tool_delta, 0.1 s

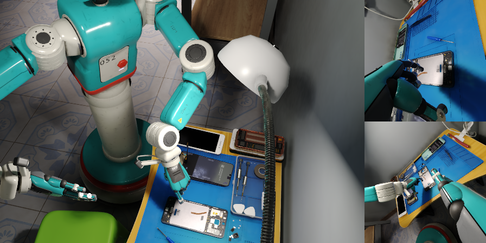R -207 538 328, 58 16 80, 58 61 -54, 19, tips 37 69 49, 18 95 64, 2 101 68, -12 96 64, -26 80 58. L -24 727 375, -6 99 11, -50 -12 86, 41, tips 10 4 77, 10 -66 78, 4 -29 49, -7 -27 44, -14 -26 40. Camera 782, 0 77 64, 100 0 0

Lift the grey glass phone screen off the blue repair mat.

R494500496504509502501t500500500i500500500m500500500r500500500l500501498 L508493520500500501499t500500500i500500500m500500499r500499500l500500500
